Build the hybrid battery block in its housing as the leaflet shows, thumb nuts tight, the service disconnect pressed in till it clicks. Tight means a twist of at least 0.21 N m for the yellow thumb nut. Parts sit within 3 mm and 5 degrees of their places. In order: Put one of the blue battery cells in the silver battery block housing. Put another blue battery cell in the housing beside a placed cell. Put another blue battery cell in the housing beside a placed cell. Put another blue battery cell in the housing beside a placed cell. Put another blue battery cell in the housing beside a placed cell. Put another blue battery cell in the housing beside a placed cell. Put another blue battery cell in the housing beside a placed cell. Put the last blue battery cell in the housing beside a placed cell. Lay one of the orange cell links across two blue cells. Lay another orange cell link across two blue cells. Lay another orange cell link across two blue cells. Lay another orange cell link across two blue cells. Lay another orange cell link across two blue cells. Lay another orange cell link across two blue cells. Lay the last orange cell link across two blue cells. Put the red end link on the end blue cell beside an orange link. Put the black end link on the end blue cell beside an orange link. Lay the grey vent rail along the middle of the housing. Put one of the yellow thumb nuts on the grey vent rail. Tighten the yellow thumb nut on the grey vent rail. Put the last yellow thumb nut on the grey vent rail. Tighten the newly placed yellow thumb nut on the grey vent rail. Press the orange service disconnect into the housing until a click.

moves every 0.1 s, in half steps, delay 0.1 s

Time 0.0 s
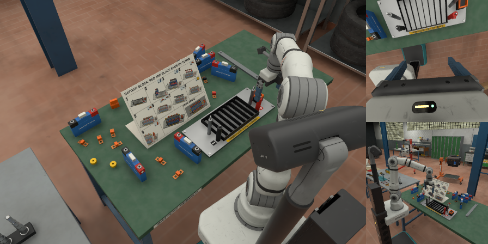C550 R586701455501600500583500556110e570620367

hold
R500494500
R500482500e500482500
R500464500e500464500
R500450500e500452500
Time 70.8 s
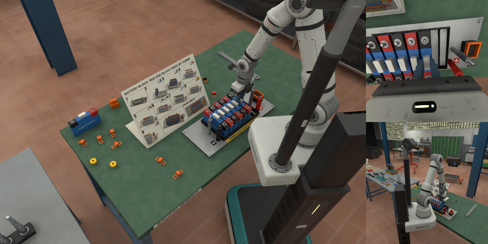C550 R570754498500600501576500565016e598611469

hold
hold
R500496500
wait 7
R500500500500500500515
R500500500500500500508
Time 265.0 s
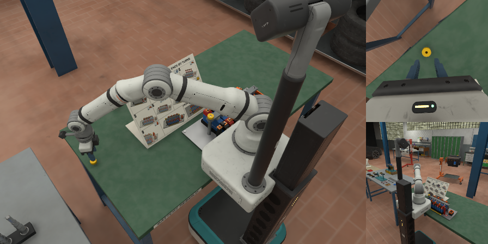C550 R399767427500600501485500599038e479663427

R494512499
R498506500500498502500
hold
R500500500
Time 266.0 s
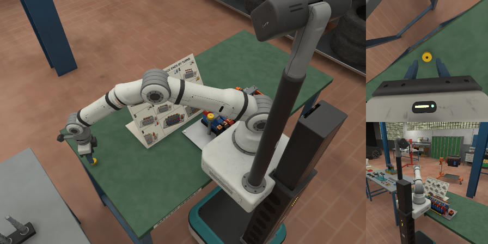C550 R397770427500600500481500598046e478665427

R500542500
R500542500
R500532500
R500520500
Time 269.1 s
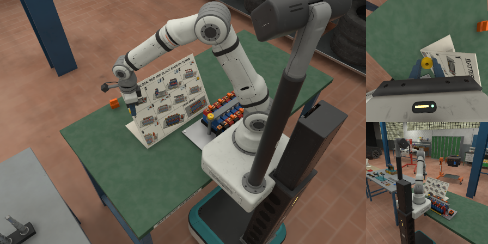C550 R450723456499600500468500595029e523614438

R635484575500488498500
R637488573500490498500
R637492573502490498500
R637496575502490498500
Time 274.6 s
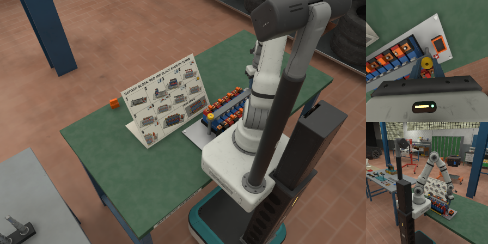C550 R590746515500600500598500521029e580608467

R500500500500620500500
R500500500500620500500
R500500500500620500500
R500500500500620500500
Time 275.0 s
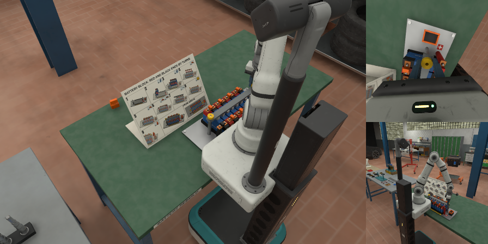C550 R590746515500600500581500442029e580608467

R500500500500620500500
R502500500502620500500
R502500500502620500500
R502500500500620500500
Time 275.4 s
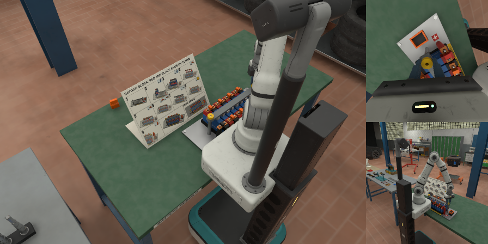C550 R590746515500600500512500401029e580608467

R502500500500620500500
R502500500500620500500
R502500500500620500500
R502500500500620500500
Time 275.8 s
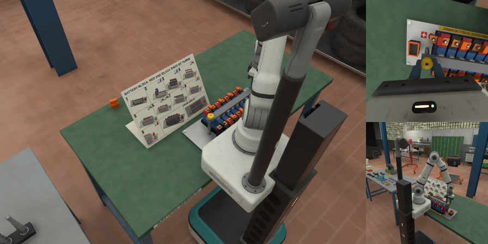C550 R590746515500600500435500424029e580608467

R502500500500612500515
R502500500502576500506
R500500498502536500500
hold
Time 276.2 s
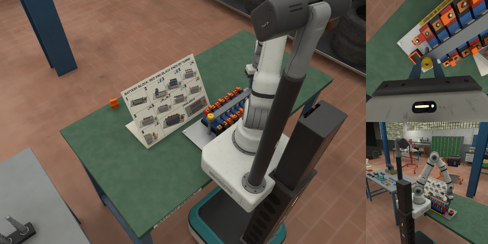C550 R590746515501600501401501489035e580608467

R500500500
hold
hold
hold
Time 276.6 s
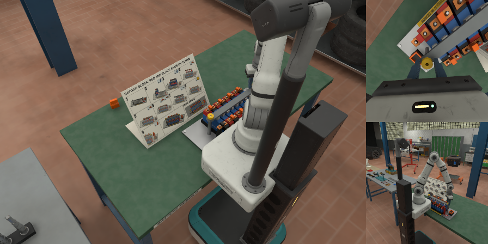C550 R590746515501600501400501491035e580608467

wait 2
R500498500500466500500
R500498500500430500500
R500498500500400500500
R500498500500388500500
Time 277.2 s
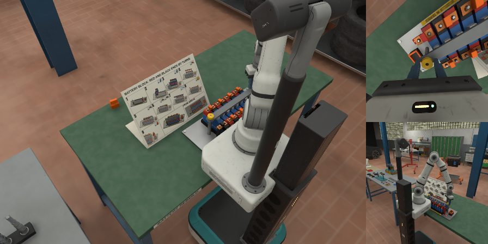C550 R590746515500600501405501469035e580608467

R500498500500382500500
R500500498500382498500
R500500500500382498500
R500500500500380500500
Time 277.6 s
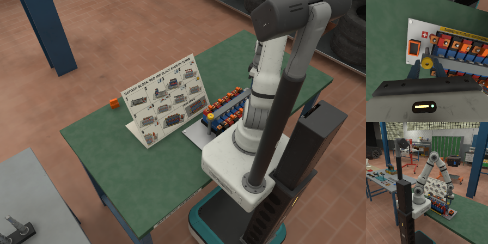C550 R590746515500600501455501411035e580608467

R500500500498380500500
R500500498500382500500
R500500500500382500500
R500498500500380500500
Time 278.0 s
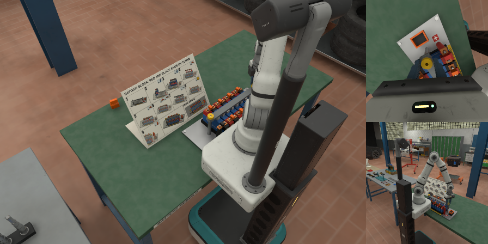C550 R590746515500600500536500407035e580608467

R500500500500380498500
R500500500500380498500
R500500500500382500500
R500500500500382500500
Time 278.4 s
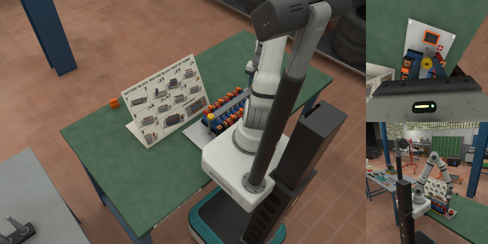C550 R590746515501600501593500463035e580608467

R500500500500382500500
R500500500500380500500
R500498500500380500500
R500500500500380498500
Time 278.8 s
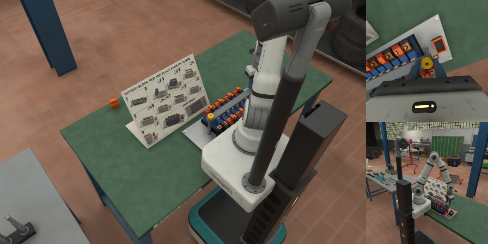C550 R590746515500600500590500543035e580608467

R500500500500382498500
R500500500500382500500
R500498500500382500500
R500498500500380500500
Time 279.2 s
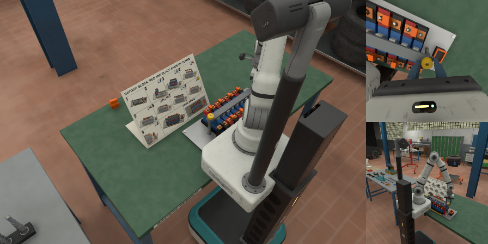C550 R590746515500600500529500596035e580608467

R500500500500380500500
R500500500500380500500
R500500500502382500500
R500500500502388500486
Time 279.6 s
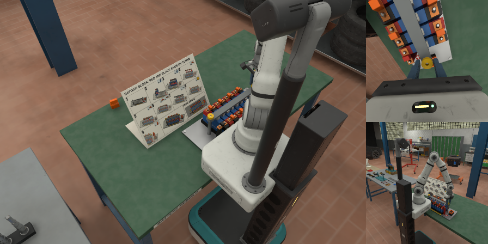C550 R590746515500600500449500586035e580608467

R500500500500424500500
R500500500500466500500
R500500500500492500500
hold
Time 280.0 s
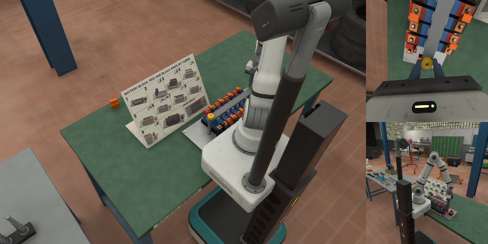C550 R590746515500600501412500547029e580608467

hold
hold
hold
R500500500500534500500
R500500500500572500500
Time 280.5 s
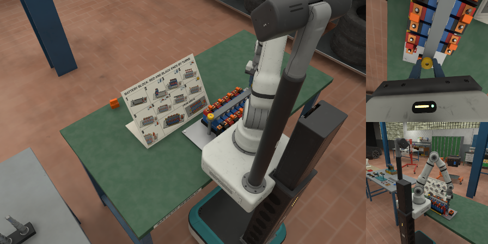C550 R590746515500600501412500547029e580608467

R500500500500600500500
R500500500500610500500
R500500500500616500500
R500500500500620502500
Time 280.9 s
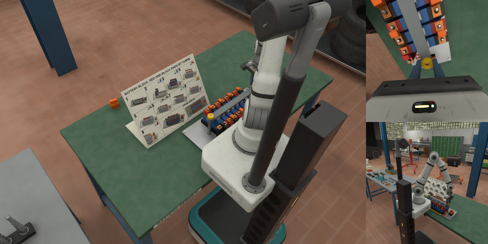C550 R590746515501600501463500593029e580608467

R500500500500620502500
R500500500500620502500
R500500500500620500500
R500500500500620500500
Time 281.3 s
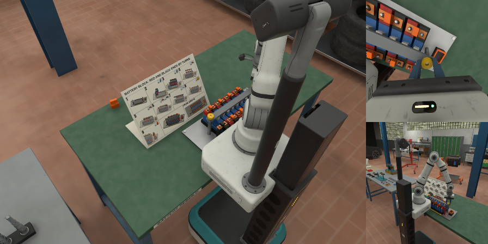C550 R590746515500600501553499585029e580608467

R500500500500618500500
R500500500500618502500
R500500500500618502500
R500500500500620500500
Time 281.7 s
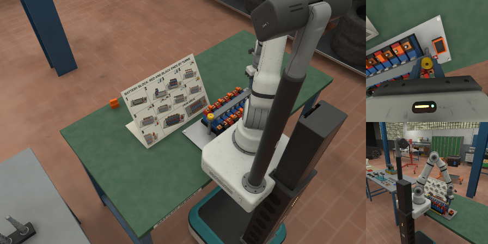C550 R590746515500600501596500529029e580608467

R500500500500620500500
R500500500500620502500
R500500500500620502500
R500500500500620500500
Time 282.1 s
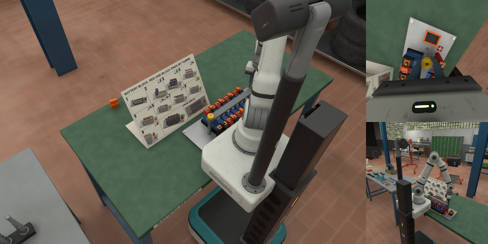C550 R590746515500600500586500449029e580608467

R500500500500618500500
R500500500500618502500
R500500500500620502500
R500500500500620500500
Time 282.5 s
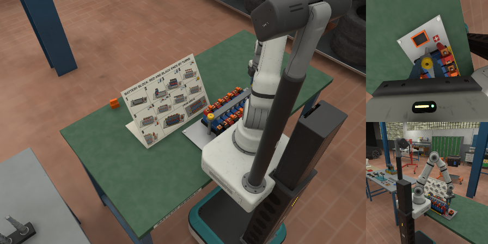C550 R590746515500600500521500402029e580608467

R500500500500620500500
R500500500502618500500
R500500500502618500500
R500500500500618500500
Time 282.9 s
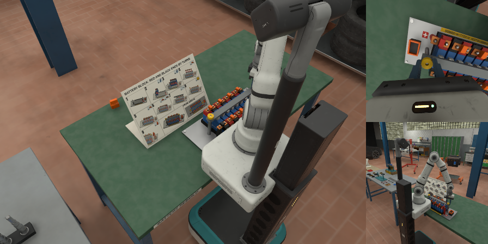C550 R590746515500600500442500418029e580608467

R500500500500620500500
R500500500500612500514
R500500500500576500506
R500500500500536500500
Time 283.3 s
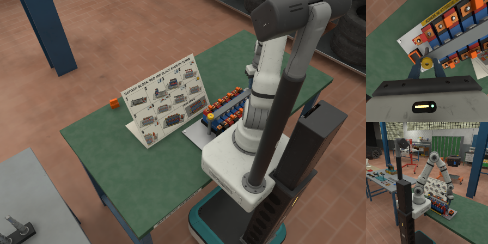C550 R590746515500600500401500483037e580608467

hold
hold
hold
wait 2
R500500500500466500500
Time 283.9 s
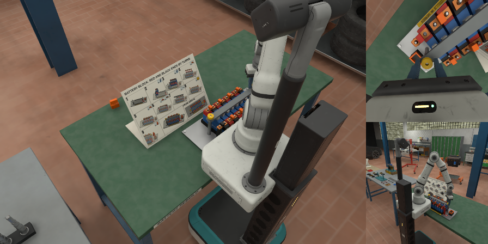C550 R590746515500600500400500491035e580608467

R500500500500428500500
R500500500500400500500
R500500500500388500500
R500500500500382500500
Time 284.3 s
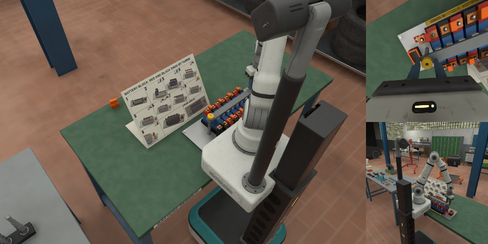C550 R590746515500600500412500452035e580608467

R500500500500382500500
R500500500500382500500
R500500500500382500500
R500500500500380500500
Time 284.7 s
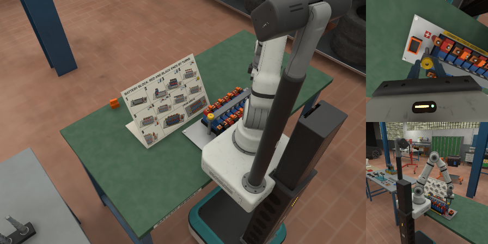C550 R590746515500600500485500401035e580609467

R500498500500380500500
R500498500500382500500
R500500500500382500500
R500500500500382500500
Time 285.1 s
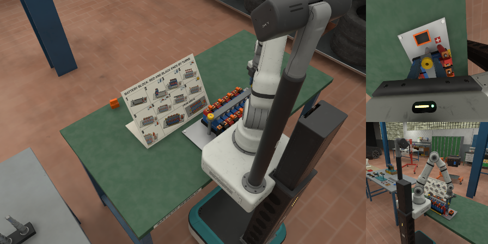C550 R590746515500600500562500422035e580608467

R500500500500380500500
R500500500500380500500
R502500500500380498500
R502500500500382498500
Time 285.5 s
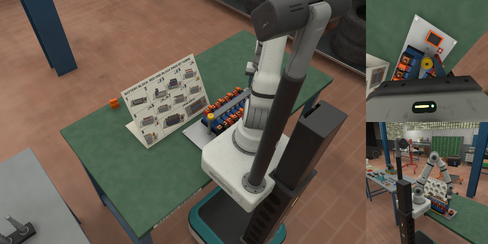C550 R590746515500600500600500493035e580609467

R500500500500382500500
R498500500500382500500
R500500500500380500500
R500498500500380500500
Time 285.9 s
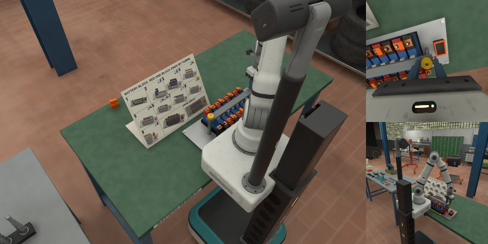C550 R590747515500600500573500569035e580609467

R500498498500382500500
R500500500500382500500
R500500500500380500500
R500500500500380500500
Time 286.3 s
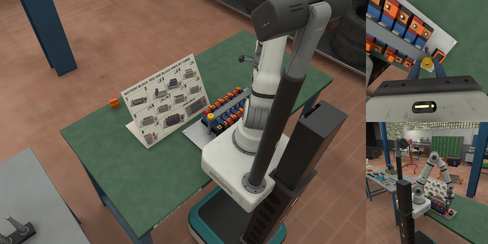C550 R590746515500600500509500600035e580608467

R500500500502382500500
R500500500502382500500
R500500500500388500486
R500500500500424500500
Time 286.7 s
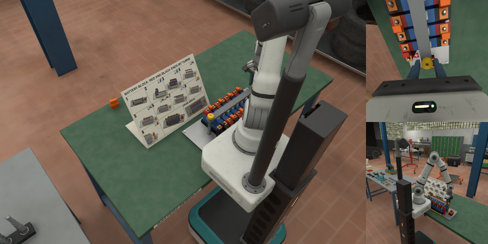C550 R590746515500600501433500574035e580608467

R500500500500466500500
R500498500500492500500
hold
hold
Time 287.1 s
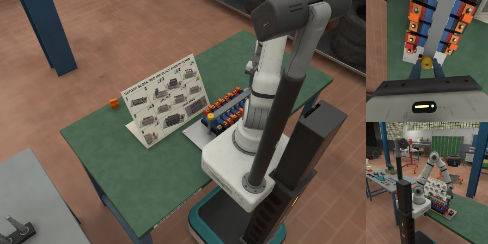C550 R590747515500600500412500547029e580609467

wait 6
R500498500500536500500
R500498500500576500500
R500498500500608500500
R500498500500620500500
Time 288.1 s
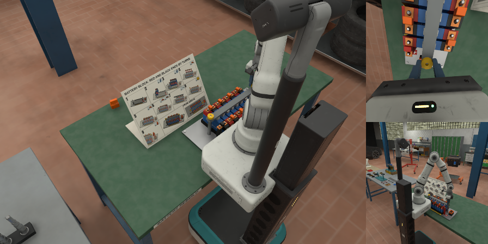C550 R590747515500600500432500573029e580609467

R500498500500626500500
R500498500500628500500
R500498500500628500500
R500498500500628500500
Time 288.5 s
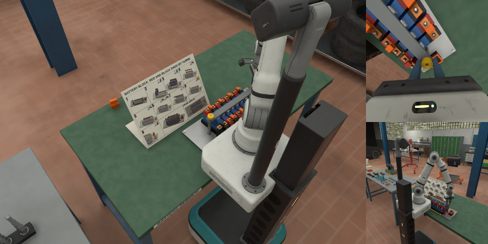C550 R590747515500600500501500600029e580609467

R500498500500628500500
R500498500500630502500
R500498500500630502500
R500498500500628500500
